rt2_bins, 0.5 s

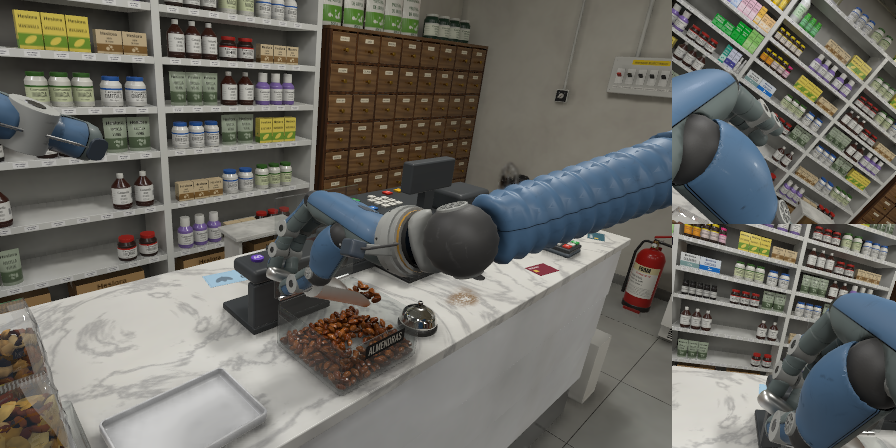R 807 -252 201, 56 21 -80, 81 -34 48, 14, tips 26 54 198, 41 95 200, 11 92 199, -19 69 90. L 715 101 480, 45 -86 -25, -89 -41 -20, 154, tips 26 17 196, 37 -167 199, 7 -168 200, -22 -169 194. Camera 282 133 523, 69 -63 -34, -66 -75 7

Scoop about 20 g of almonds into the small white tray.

0 128 129 128 127 128 128 255 128 128 128 128 128 128 128 128 128 128 128 128 128 128 128 128 128 128 0 128 128 128 128 128 128 128 128 128 128 128 128
